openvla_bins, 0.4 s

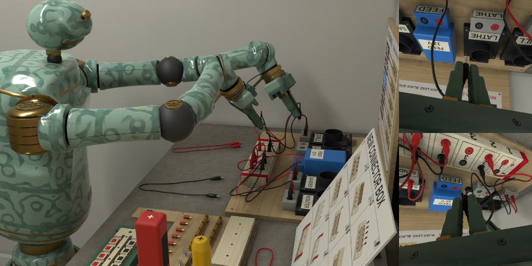R 169 -29 1434, 57 69 44, -33 -30 89, 10. L 293 -61 1503, 54 84 4, 45 -32 83, 9. Base. Camera 625, -3 -94 -34

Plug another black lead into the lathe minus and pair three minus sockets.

128 128 128 128 128 128 1 128 128 128 128 128 128 0 143 134 128
